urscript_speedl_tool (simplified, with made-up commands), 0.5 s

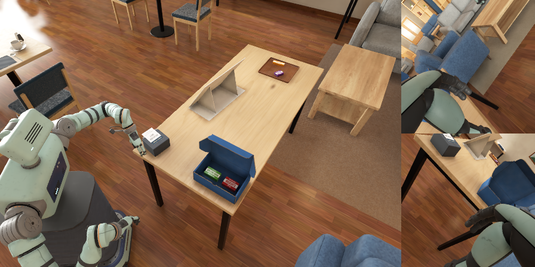R -305 1040 370, 0 100 0, 59 0 80, 62, tips 13 2 105, 18 76 106, 4 76 105. L -332 1040 779, 0 100 -1, -69 0 72, 57, tips 13 -5 104, 18 -74 105, 3 -74 105. Base. Camera 1195, 0 76 65, 100 1 0

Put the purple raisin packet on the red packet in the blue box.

right: speedl(in_tool([0.001, 0.000, 0.000, 0.00, 0.00, 0.00]), a=5)
right: rq_move(60)
right: set_thumb([0.000, 0.000, 0.000])
right: set_index([0.000, 0.000, 0.000])
right: set_middle([0.000, 0.000, 0.000])
left: speedl(in_tool([0.000, 0.001, 0.000, 0.00, 0.00, 0.00]), a=5)
left: rq_move(73)
left: set_thumb([0.000, 0.000, 0.000])
left: set_index([0.000, 0.000, 0.000])
left: set_middle([0.000, 0.000, 0.000])
set_base([-0.146, 0.279, -0.432])
